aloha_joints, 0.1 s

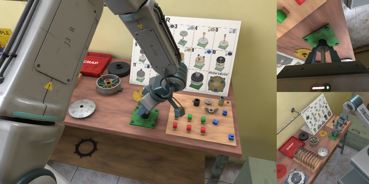R joints -17 48 -24 113 75 48 32, 531 86 35, 6 47 -88, -99 12 0, 40. Torso joints 500. Camera 72 -212 578, 63 44 -64, 56 -83 -2
[-0.296, 0.840, -0.420, 1.981, 1.308, 0.838, 0.551, 0.36, 0.500]

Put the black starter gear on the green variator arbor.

[-0.296, 0.841, -0.419, 1.980, 1.310, 0.837, 0.549, 0.50, 0.499]
